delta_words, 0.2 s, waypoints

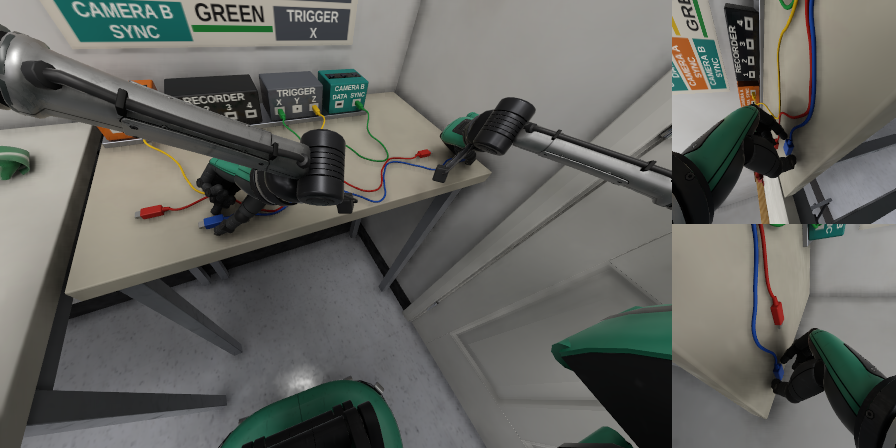R 339 303 470, 65 70 30, -42 0 91, 16, tips 15 25 124, 15 69 126, 6 44 74, -10 40 66, -22 39 60. L -161 303 232, -65 70 -30, 42 0 -91, 16, tips 14 -25 125, 15 -69 125, 7 -44 74, -10 -40 66, -22 -39 59. Base. Camera 1135, 8 79 61, 100 -10 0

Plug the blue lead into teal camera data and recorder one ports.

R right 1 down 4 tipaway 0 close 8t500505500i500494500m499500499r499500500l500501500 L down 2 tipaway 0 close 8t501494500i500505500m500500500r500500500l500500499 B500500500
